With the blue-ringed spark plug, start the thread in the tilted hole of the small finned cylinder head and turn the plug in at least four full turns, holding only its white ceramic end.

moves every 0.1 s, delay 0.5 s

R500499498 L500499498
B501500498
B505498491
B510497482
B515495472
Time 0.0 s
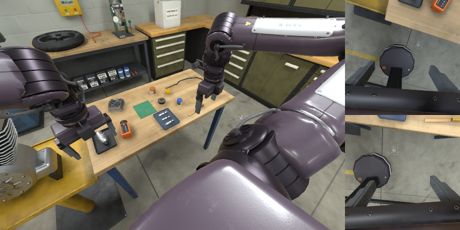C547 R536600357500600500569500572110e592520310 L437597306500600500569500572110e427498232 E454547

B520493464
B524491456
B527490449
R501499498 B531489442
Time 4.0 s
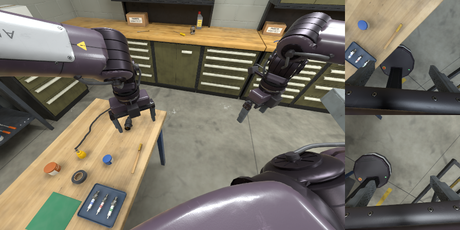C549 R593599323500600500596500529110e619520255 L482597327500600500596500529110e437498268 E484549

E595506
E563504
hold
hold
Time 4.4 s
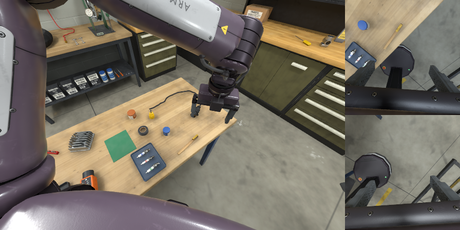C552 R630598245500600500592500462110e607519175 L547596317500600500592500462110e474497300 E523551

hold
hold
hold
hold
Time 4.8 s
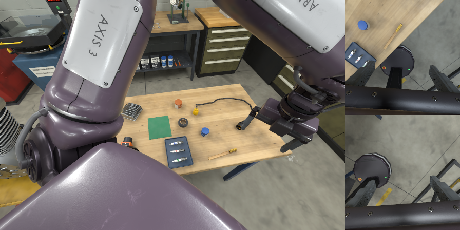C553 R627598201500600500575500433110e582519143 L572596297500600500575500433110e498497305 E542553

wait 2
L498500499499500500500
L498503496497500500500
L498505493496500499500
L498507491494500499500
L498509489492500499500
L498510487490500499500
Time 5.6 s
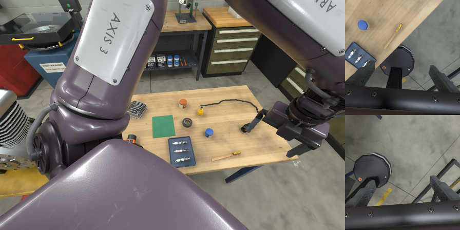C553 R626598199500600500573500432110e580518142 L573596296500600500574500432110e499497306 E543553

L498511484489499498500
L497512482487498498500
L497511480485498498500
L497510478484497498500e497527529
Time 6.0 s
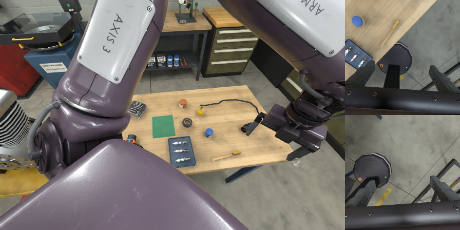C553 R626598199500600500573500432110e580519142 L573598293500600492574494433110e499500311 E543553

L497510478483496497500
L498509478481495497500
L497506478480494497500
L498504480480492497500e487540528
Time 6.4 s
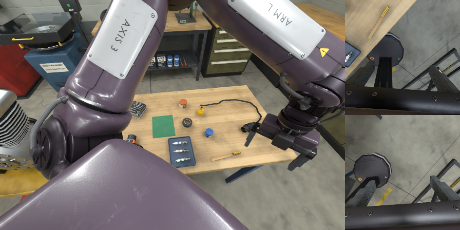C553 R626598199500600500573500432110e580518142 L573604286503597474575481436110e498507320 E543553

L498502482479491497500e483543527
L498501486478489498500e480545524
L498500490478488498500e477546521
L499500495478486498500e473545518
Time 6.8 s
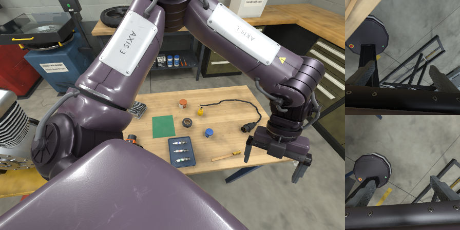C553 R626598199500600500573500432110e580519142 L573608276509586450577462449110e494521333 E543553

L498499500478484499500e468547514
L497500506479483500500
L496502512480481501500e462543505
L495504517480480501500e459540501
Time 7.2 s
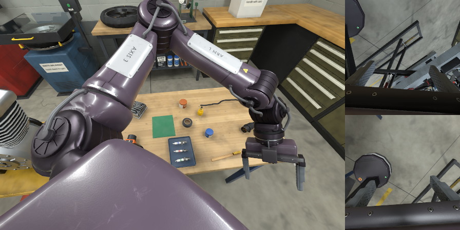C553 R626598199500600500573500432110e580518142 L573609268522565427581447476110e485540344 E543553

L492507522481479502500e457535497
L489510526483479503500e455529494
L485513530485478504500e453524490
L481516533486478505500e453519487
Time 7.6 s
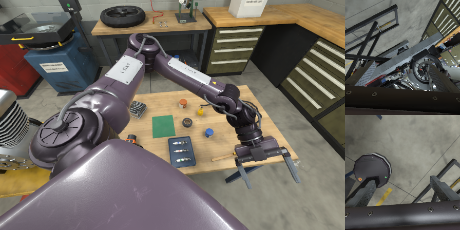C553 R627598199500600500574500432110e580518141 L573609270542540418582444515110e469559348 E543553

L477519534486478507500e454512485
L473522534488478507500e456507483
L469523534490479507500e458500483
L466523533491480508500e461494483
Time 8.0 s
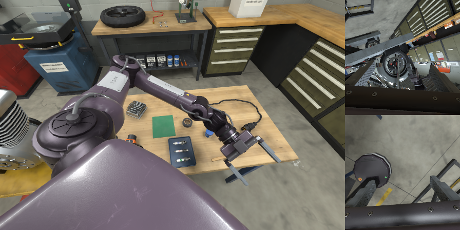C553 R627598199500600500574500432110e581518141 L569613280566520428572457554110e449572345 E543553

L463523532492481509500e465489483
L461522529494482509500e468484484
L460520526495483509500e473482485
L459518523496484510500
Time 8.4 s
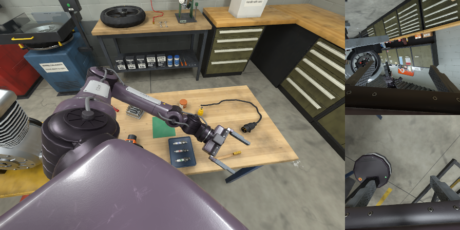C553 R627598199500600500573500432110e581519142 L559622295585516451552477582110e429575338 E543553

L460516521497485510500
L461514518498487509500
L463512515498489508500
L464510514499490508500
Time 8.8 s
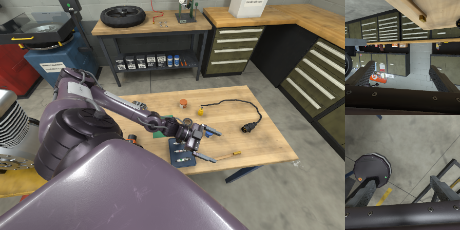C553 R627598199500600500573500432110e581519142 L542632309593525474528492596110e415568330 E543553

Re501500501 L467507511499491508500e496476496
L470505509499492507500e500476499
L472505507500493507500
L477503507500494506500
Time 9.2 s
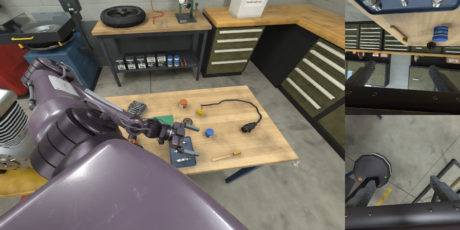C553 R627598199500600500573500432110e582519142 L525639318592538493508499600110e408557326 E543553

L480502505500496505500e503484500
L482501503500497505500e504485500
L486501502500497504500e504488501
L489500502500497503500e504492501
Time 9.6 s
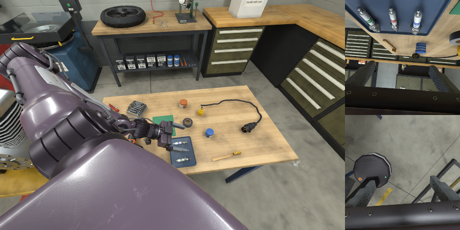C553 R627598199500600500573500432110e582519142 L511643322588548504495501600110e407546325 E543553

L491500501500498502500e503494501
L494500500500499501500
L497500500
hold
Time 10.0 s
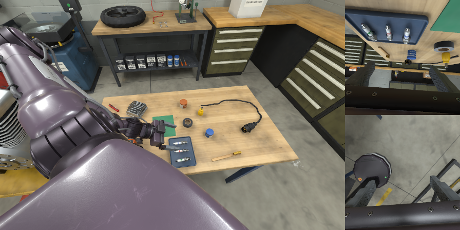C553 R627598199500600500574500432110e582519142 L503643325583555510488501599110e408539325 E543553

hold
hold
hold
L499499499
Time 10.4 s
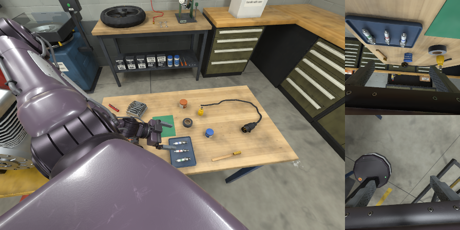C553 R627598199500600500573500432110e582519142 L500644325581557512485500599110e409537325 E543553

L498499499
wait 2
L501504499500500500460
L504509499500500500460
L504511499500500500460
L504511500
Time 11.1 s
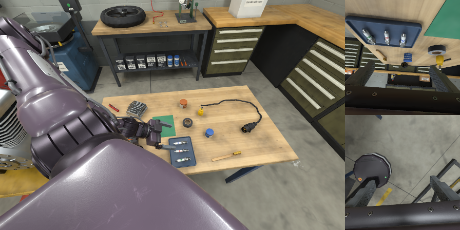C553 R627598199500600500573500432110e582519142 L499644325581557512485500599110e409537325 E543553

L504511499500500500460
L503510500501500500460
L503510500500500500460
L503511499500500501467
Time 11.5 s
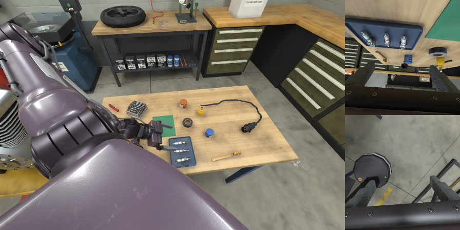C553 R627598199500600500573500432110e582519142 L501647325581557512485500599106e408542325 E543553

L503511499
L503511500
L503511500
L502511499
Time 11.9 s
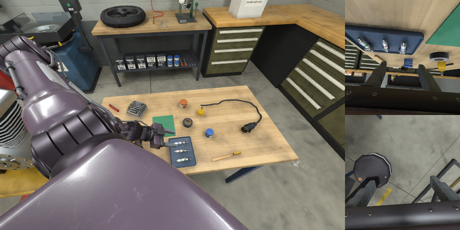C553 R627598199500600500573500432110e582519142 L503652325581557512486500599048e408548326 E543553

L502511500
L502511499
L501510500
L501508500
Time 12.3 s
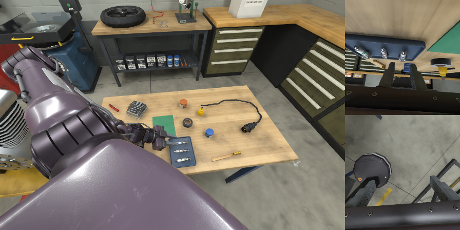C553 R627598199500600500573500432110e582519142 L505657325581558512486500599030e408554326 E543553

hold
L500500499
hold
hold
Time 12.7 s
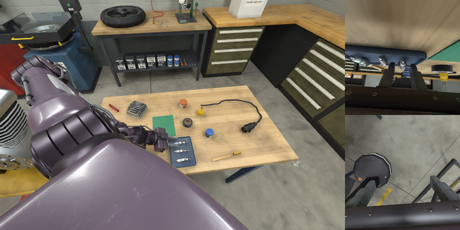C553 R627598199500600500573500432110e582519142 L506662325581558512486500599030e408560325 E543553

L499500499500499500470
hold
hold
L499499500
hold
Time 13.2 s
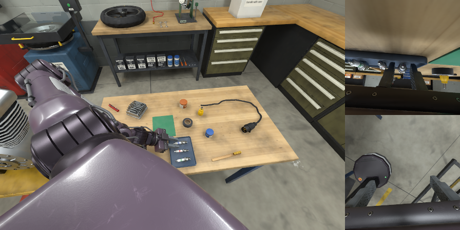C553 R627598199500600500573500432110e582519142 L506663325581558512486500599030e408561325 E543553

hold
hold
hold
L499494499
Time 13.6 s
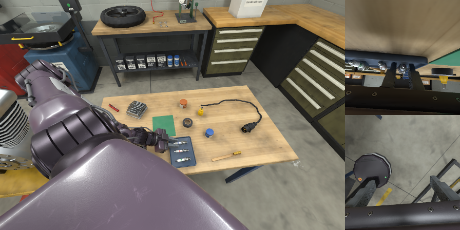C553 R627598199500600500573500432110e582519142 L506663325581558513485500599012e408561325 E543553

L499485499
L498474501500501502500
L496463503499502506500
L492460506498502510500
L487461511498503514500
L481467516497504516500
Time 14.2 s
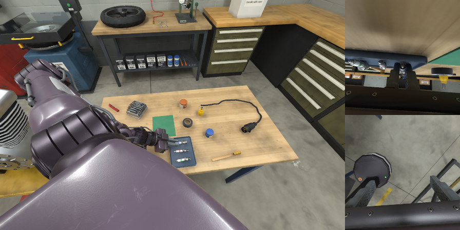C553 R627598199500600500573500432110e582519142 L506661325581558513485500599011e408558325 E543553

L476474521497503517500
L471479525497503517500
L467483528497503518500
L465487531497503517500
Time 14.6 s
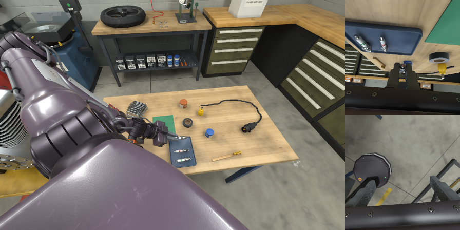C553 R627598199500600500573500432110e582519142 L503646328573567509487500599011e409534324 E543553

L463490533497503516500
L462493534496503515500
L463495533497503515500
L464497532497503514500
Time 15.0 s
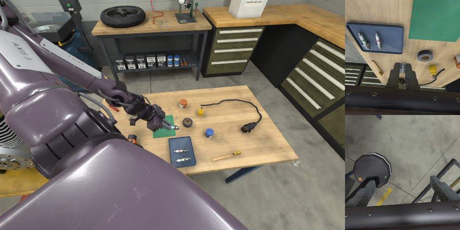C553 R627598199500600500573500432110e582519142 L492635338554584503492502600011e413514316 E543553

L464499532497503513500
L463500532498503513500e524497517
L463501532498503513500e527499518
L464502532498502512500e526504520
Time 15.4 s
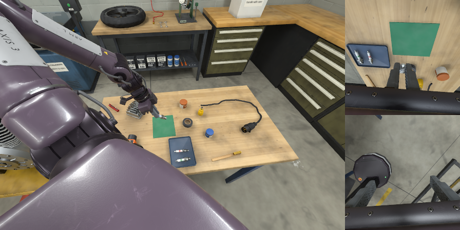C553 R627598199500600500573500432110e582519142 L476631352532595496495506600011e419509317 E543553

L465503531498502511500
L468503528498503511500
L471504524498502510500
L476504521499502509500
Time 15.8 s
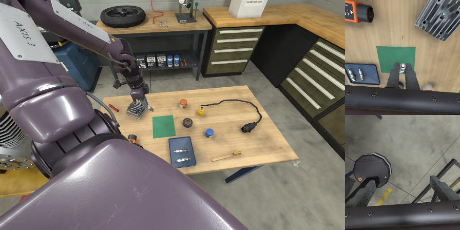C553 R627598199500600500573500432110e582519142 L460631366512599490498510599011e428508323 E543553

L480505518499502508500
L485505514498501508500
L489505510499501507500
L494504506499502505500
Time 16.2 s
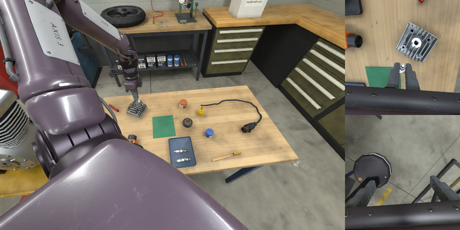C553 R627598199500600500573500432110e581518141 L445632379494599486500514599011e439511332 E543553

L497502501
L499499499500500501500
hold
hold
